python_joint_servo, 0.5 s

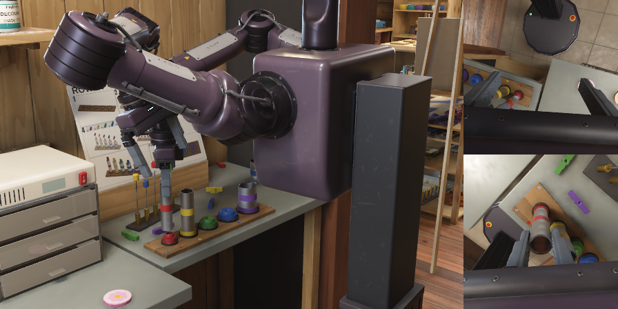R joints 110 0 -111 90 -69 20 -48, 442 59 155, 0 0 -100, 73 -68 0, 28. L joints 154 63 -130 133 -77 52 161, 297 201 302, -26 -27 -93, -8 96 -26, 110. Torso joints 809. Base. Camera -532 1008 654, 60 -75 -29, -78 -63 -1
right.servo_j([1.917, 0.007, -1.939, 1.563, -1.205, 0.345, -0.831])
right.gripper.move(0.028)
left.servo_j([2.693, 1.104, -2.268, 2.325, -1.346, 0.910, 2.802])
left.gripper.move(0.110)
torso.move(0.809)
base.move(0.000, 0.000, 0.000)

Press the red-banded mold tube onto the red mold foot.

right.servo_j([1.902, 0.011, -1.949, 1.570, -1.202, 0.336, -0.831])
right.gripper.move(0.000)
